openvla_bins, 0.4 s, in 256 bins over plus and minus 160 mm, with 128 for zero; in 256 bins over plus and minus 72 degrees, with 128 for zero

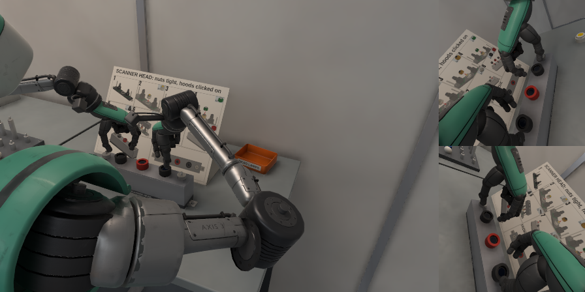R -151 33 880, -5 87 50, -41 -47 78, 41, tips 15 19 124, 24 75 125, 6 75 125, -10 40 66, -21 39 59. L -278 0 917, -5 86 50, -92 16 -36, 44, tips 15 -17 124, 24 -76 125, 6 -76 125, -10 -40 66, -21 -39 59. Base. Camera 598, 5 -87 -50

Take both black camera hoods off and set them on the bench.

129 129 128 128 128 128 119 128 126 128 128 130 128 128 130 128 128 128 128 128 129 128 127 129 128 128 128 128 120 128 127 128 128 128 128 128 128 128 128 128 128 128 128 128 128 128 128
